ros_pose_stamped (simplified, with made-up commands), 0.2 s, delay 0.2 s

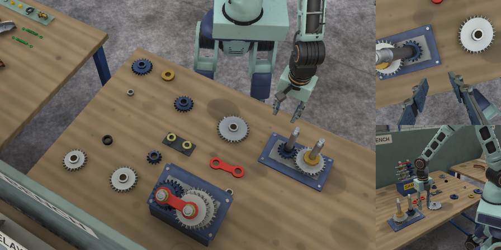R 423 142 117, 1 0 -100, -45 -89 -1, 50. Base. Camera 1111 -132 1131, -52 -3 -85, -6 100 0
pose: {position: {x: 0.4229, y: 0.1416, z: 0.1175}, orientation: {x: -0.973, y: 0.233, z: -0.003, w: 0.003}}
gripper: {position: 0.0497}
base: {forward: 0.0000, left: 0.0000, turn_left: 0.000}

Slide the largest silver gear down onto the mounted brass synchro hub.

pose: {position: {x: 0.4266, y: 0.0566, z: 0.0967}, orientation: {x: -0.971, y: 0.237, z: -0.002, w: 0.003}}
base: {forward: 0.0000, left: 0.0001, turn_left: 0.000}
